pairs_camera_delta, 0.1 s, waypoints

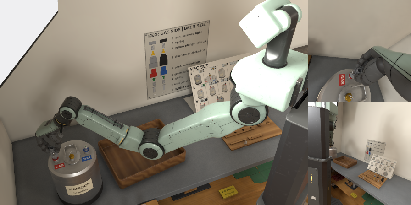R -432 195 1409, 3 77 64, -97 -12 19, 18, tips 19 35 149, 31 74 150, 8 71 150, -13 51 67. Base. Camera 2115, -3 -77 -64

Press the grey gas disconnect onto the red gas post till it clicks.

position x=+0 y=+0 z=+0 rotation rx=+0.0 ry=-0.4 rz=-0.2 grip=-15 thumb thumb_x=+3 thumb_y=+21 thumb_z=-6 index index_x=-2 index_y=-13 index_z=-4 middle middle_x=-1 middle_y=-9 middle_z=-4 ring ring_x=+0 ring_y=-1 ring_z=+0 | base forward=+1 left=+0 turn_left=+0.0
